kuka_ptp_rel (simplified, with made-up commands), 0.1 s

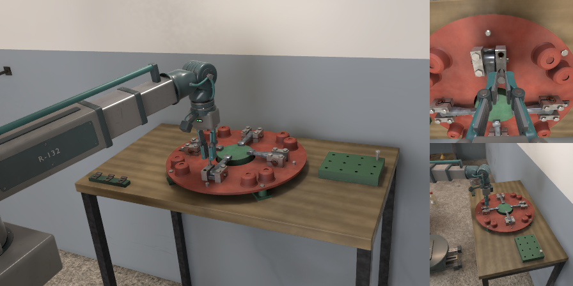R joints 21 95 84 83 0 -95 -21, 634 -225 920, 1 -1 -100, 0 100 -1, 12. Torso joints 597. Camera -374 -805 1468, 80 44 -41, 44 -89 -9

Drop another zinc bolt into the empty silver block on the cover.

PTP_REL {A1 0.01, A2 -0.29, A3 0.1, A4 0.1, A5 0.00, A6 0.29, A7 -0.01}
GRIP(0.3)
